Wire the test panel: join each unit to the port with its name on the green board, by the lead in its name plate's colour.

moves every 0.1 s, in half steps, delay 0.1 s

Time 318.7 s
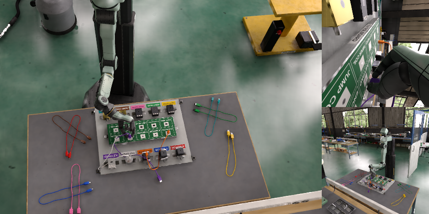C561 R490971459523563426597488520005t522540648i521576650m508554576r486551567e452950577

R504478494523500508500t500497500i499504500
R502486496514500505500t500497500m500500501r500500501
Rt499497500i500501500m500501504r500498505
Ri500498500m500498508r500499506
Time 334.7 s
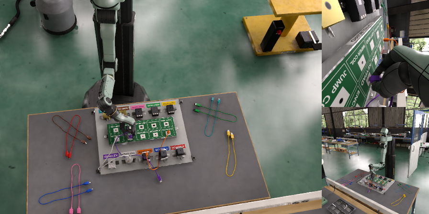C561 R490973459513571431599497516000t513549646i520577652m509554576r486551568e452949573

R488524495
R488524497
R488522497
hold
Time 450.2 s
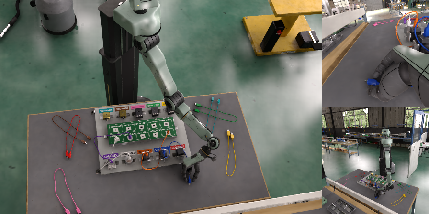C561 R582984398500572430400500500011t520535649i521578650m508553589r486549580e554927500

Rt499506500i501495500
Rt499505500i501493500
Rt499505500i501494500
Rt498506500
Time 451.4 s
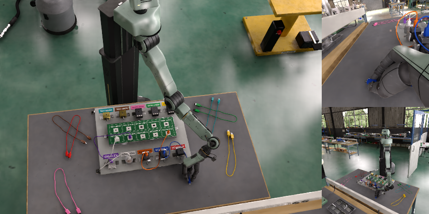C561 R582984398500572430400500500000t521543649i522570650m508553582r487549574e554927500

Rr500501497
R498496499m500500497r500501497
R497488501
R491474510500498500500t501512496i501488496m500501497r500501497
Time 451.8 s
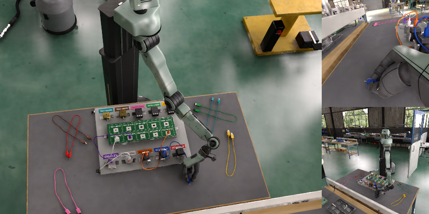C561 R582984398500572431400499500000t520543649i522570650m508553578r486550570e554927500

R481460519500496500500t501508498i500492498
R475454525500492500500t502509498m500501499r500502499
R472454529500490500500t502511497i501490497r500501500
R469456530500488500500t502513496i502488496
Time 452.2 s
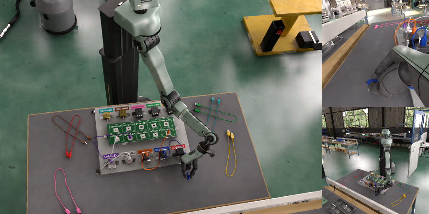C561 R579976402502572431400500496001t520542649i521571651m508554576r486551567e547934506

R469454532499486502500t502514495i502485495
R465450537497486501500t503516495i503484495
R462448540498486499500t503517494i503483494
R459448541500484500500
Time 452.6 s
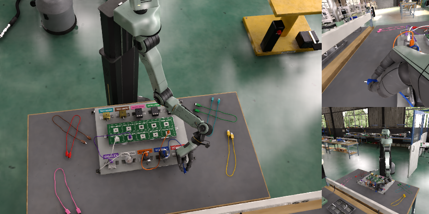C561 R572965409509572432401500486000t520543649i521570651m508554576r486552568e537941516

R456446544499482502500t502517495
R453444548499482502500
R446446554500480500500
R440450560498478499500
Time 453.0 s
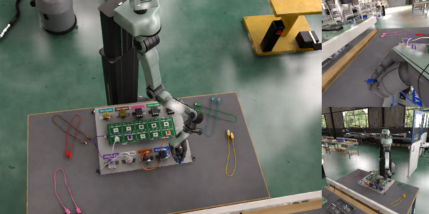C561 R562953419518573434404500473000t520543649i522570651m508554576r486552568e526947527

R444460555498482499500
R459474541500486500500
R478488522
R493498508499498502500
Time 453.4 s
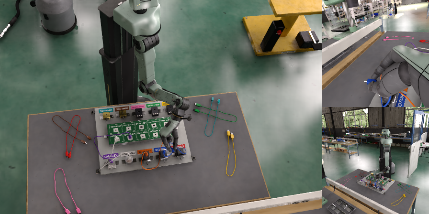C561 R551944431529572437409500459000t520543649i522570651m508554576r486552568e514950539

Rt502515495i502486495
Rt502510497i501491497r500500499
Rt502508498i501492498
Rr500500501 B498500500
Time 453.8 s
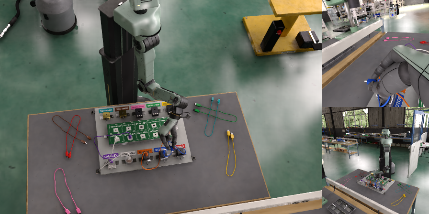C561 R550944432529572437409499458000t521543649i521571651m508554576r486552567e512950540

Rm500500501r500500501 B490500500
B480500500
B470500501
B462500503
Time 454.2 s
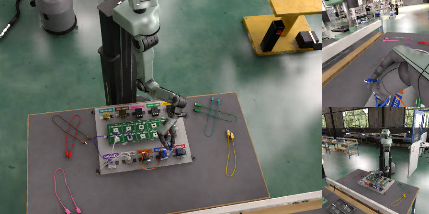C561 R547944434528573437409499459001t521542649i521571651m508554576r486552568e509950543

B455500503
B449500502
B445500501
B442500501
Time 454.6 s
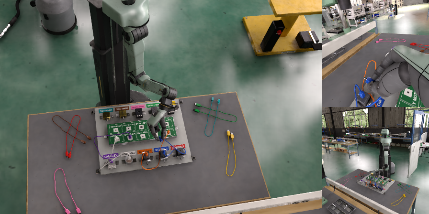C561 R533944448528572437409499458001t522542649i521571651m508554577r486552568e495950556

R497498501t498506498i501495498 B443500500
Rt498506498i501494498 B444500500
Rt498499501i500501501m500498513r500497512 B448500500
Rt498501501i500499501 B454500500
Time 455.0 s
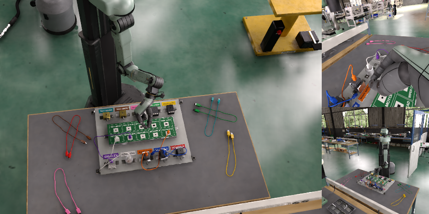C561 R513944465528572437409499458000t521549648i522564649m508554577r486552568e476950573

Rt498502501i500498501 B461500500
Rt499502499i500498499 B469500500
Rt500509497i501491497m500500498r500500498 B479500500
Rt501515495i503485495m500499496r500500496 B511500500
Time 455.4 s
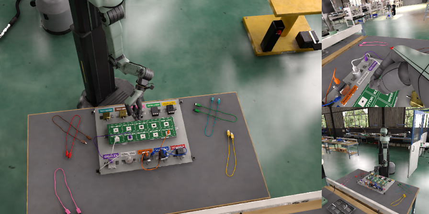C561 R500944477529572437409499458000t520548649i522565651m508552589r486549580e462950585

Rt501517494i503484494
Ri503484494m500500496r500500497
Rt501515494i502485494m500500496r500500497
Rt501514494i502486494m500500496r500500497
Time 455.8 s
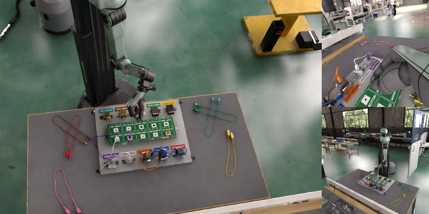C561 R504945474528573438409499458000t520550648i523563650m508552585r487549576e465950583

Rm500500496r500501497
Rt501513494i502487495m500500496r500501497
Rm500500496r500501497
Rt501512494i502488495m500501497r500501497
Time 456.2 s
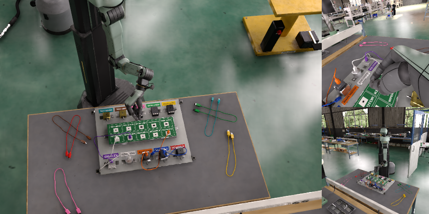C561 R502944476528572437409499458000t520550648i523563650m508552579r486550572e464950583

Rr500501497
Rt501512495i502489496m500502499r500501498
Rt501511495i502490496r500501499
Rt500511495m500501499
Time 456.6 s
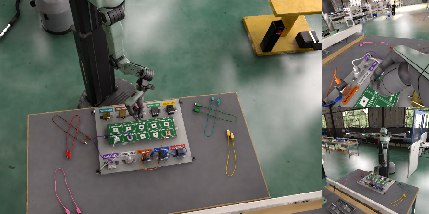C561 R501943476528572437409499458000t520550647i524563650m508553576r486551568e464950583

Ri501490496
Rt500510495i500491496
R499488504t500507496i500494497m500500501r500500501
R499472504t499492500i499506501m500499506r500498505
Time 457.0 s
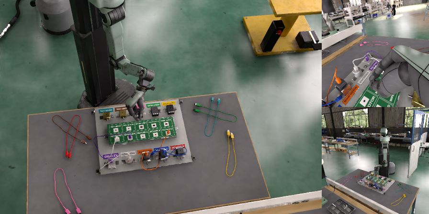C561 R502944475528572437409499458000t520549646i526562650m508554576r486551568e464950583

R497460503t498477501i498522503m500501509r500499506
R496456505t498472501i497529502m500499511r500497509
R496466505t499481501i497521501m500499508r500499508
R499484502i496508499r500499505
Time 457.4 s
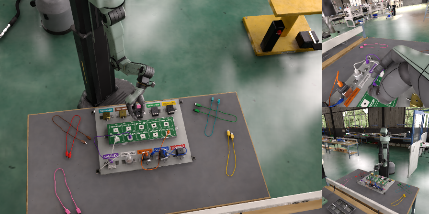C561 R501936476528572437409499458019t518530647i524582652m508554585r487549574e467950580

R500496500t501500501i497500499r500500502
Rt501502501i498498499
hold
Ri499501500
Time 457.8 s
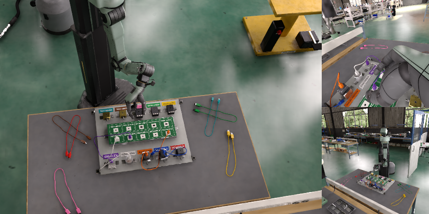C561 R501934477528572437409499458028t519523648i520589651m508552589r487548580e468949579

Rt500492502i499510502
Rt500478502i499524501
Rt500469500i500530498
Rt501472497i501525496
